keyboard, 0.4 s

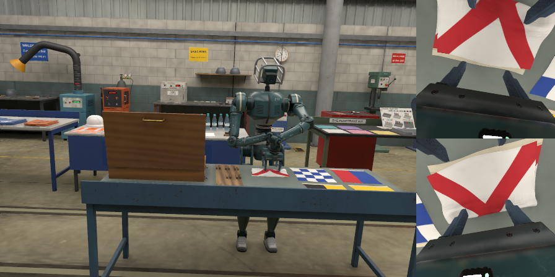R 462 620 2147, 0 99 -13, -100 0 2, 84. L 458 619 2034, 0 99 13, 100 1 -2, 84. Base. Camera 663, 1 20 98, 100 -3 0

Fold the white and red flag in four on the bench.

R> a1 f27 w4 e2 L> a6 f27 w7 e2
